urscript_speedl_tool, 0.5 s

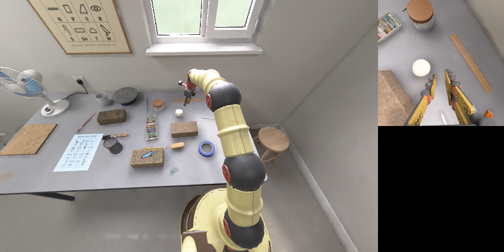R -22 698 757, -20 96 19, 43 -9 90, 22. Base. Head -3 53. Camera 812, 0 80 60, 100 0 0

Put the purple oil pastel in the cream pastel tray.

speedl(in_tool([-0.176, 0.233, 0.017, -0.49, -0.02, 0.69]), a=5)
rq_move(213)
set_base([0.000, 0.000, 0.000])
set_head([0.00, 0.00])
